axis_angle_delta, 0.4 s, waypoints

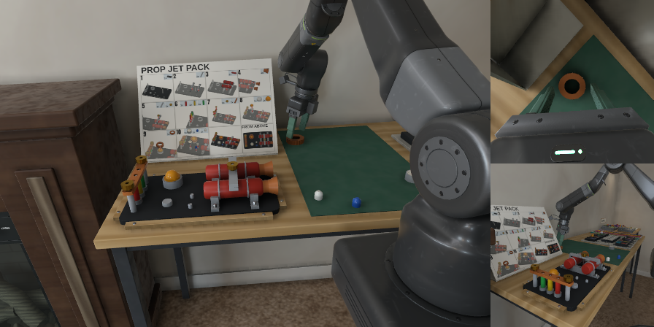R 721 39 844, 15 15 -98, 70 -71 0, 71. Camera -235 312 1229, 89 -9 -45, -13 -99 -4

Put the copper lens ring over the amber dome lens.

position: 0.5 0.5 -2.5; rotation: -0.41 -0.57 -0.72 0.1
